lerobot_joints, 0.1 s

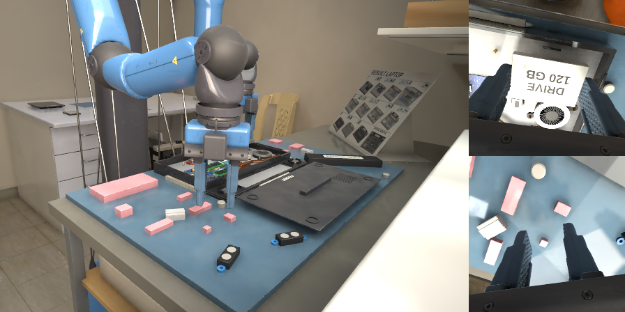R joints 2 20 83 0 -103 51, 557 -232 59, -1 0 -100, 80 60 0, 38. L joints -26 -12 122 0 -110 26, 328 98 63, 0 0 -100, -2 100 0, 77. Torso joints 751. Base. Camera 879 -573 277, -62 73 -30, 75 66 5
{"right_j1.pos": 2.1, "right_j2.pos": 20.4, "right_j3.pos": 82.6, "right_j4.pos": 0.2, "right_j5.pos": -103.3, "right_j6.pos": 51.0, "right_grip.pos": 40, "left_j1.pos": -25.6, "left_j2.pos": -11.7, "left_j3.pos": 121.8, "left_j4.pos": -0.2, "left_j5.pos": -110.0, "left_j6.pos": 26.5, "left_grip.pos": 82, "t1.pos": 750.7, "forward.pos": 0.0, "left.pos": 0.0, "turn_left.pos": 0.0}

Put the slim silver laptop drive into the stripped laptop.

{"right_j1.pos": 5.6, "right_j2.pos": 29.0, "right_j3.pos": 69.1, "right_j4.pos": 0.0, "right_j5.pos": -98.0, "right_j6.pos": 58.4, "right_grip.pos": 40, "left_j1.pos": -25.6, "left_j2.pos": -11.7, "left_j3.pos": 121.8, "left_j4.pos": -0.1, "left_j5.pos": -110.0, "left_j6.pos": 26.5, "left_grip.pos": 72, "t1.pos": 750.7, "forward.pos": -0.1, "left.pos": 0.1, "turn_left.pos": 0.0}
